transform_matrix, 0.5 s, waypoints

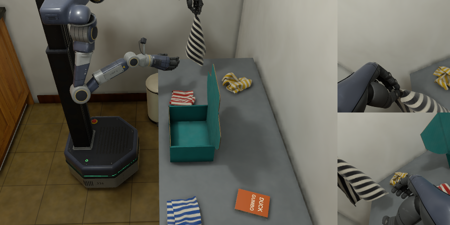R 486 -81 992, 49 79 -36, 85 -53 0, 56, tips 15 12 125, 21 82 125, 4 83 125, -13 83 122, -28 85 109. L 621 35 1189, 25 7 -97, -93 -27 -26, 0, tips 16 -41 123, 21 -55 126, 4 -54 125, -12 -48 122, -28 -51 110. Base. Camera 448 -1612 2044, 1 72 -69, 100 -2 0
right matrix: 0.191 0.849 0.493 0.486 0.307 -0.529 0.791 -0.081 0.932 0.001 -0.361 0.992; gripper: 0.056; thumb: 0.015 0.012 0.125; index: 0.021 0.082 0.125; middle: 0.004 0.083 0.125; ring: -0.013 0.083 0.122; little: -0.028 0.085 0.109
left matrix: 0.274 -0.929 0.248 0.621 -0.962 -0.265 0.068 0.035 0.003 -0.257 -0.966 1.189; gripper: 0.000; thumb: 0.016 -0.041 0.123; index: 0.021 -0.055 0.126; middle: 0.004 -0.054 0.125; ring: -0.012 -0.048 0.122; little: -0.028 -0.051 0.110
base: 0.000 0.000 0.000

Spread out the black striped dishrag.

right matrix: 0.202 0.749 0.631 0.493 0.227 -0.663 0.714 -0.066 0.953 -0.001 -0.303 0.994; gripper: 0.054; index: 0.021 0.081 0.125; middle: 0.004 0.081 0.125; ring: -0.013 0.082 0.122; little: -0.028 0.084 0.109
left matrix: 0.396 -0.886 0.242 0.635 -0.918 -0.384 0.098 0.010 0.006 -0.261 -0.965 1.191; thumb: 0.017 -0.052 0.119; index: 0.021 -0.047 0.123; middle: 0.004 -0.051 0.124
